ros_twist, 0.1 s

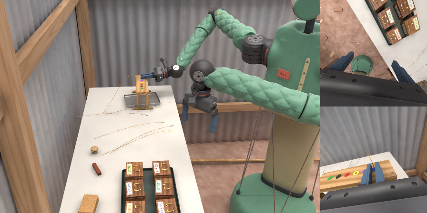R 330 -825 926, 70 -70 -14, -71 -71 0, 10. L 783 -115 1092, 0 0 -100, 0 -100 0, 110. Camera 1665 442 1740, -67 -56 -49, -65 76 0

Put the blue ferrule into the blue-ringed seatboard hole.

right_twist: {linear: {x: 0.000, y: 0.000, z: 0.000}, angular: {x: 0.00, y: 0.00, z: 0.00}}
right_gripper: {position: 0.012}
left_twist: {linear: {x: 0.000, y: 0.000, z: 0.000}, angular: {x: 0.00, y: 0.00, z: 0.00}}
left_gripper: {position: 0.110}
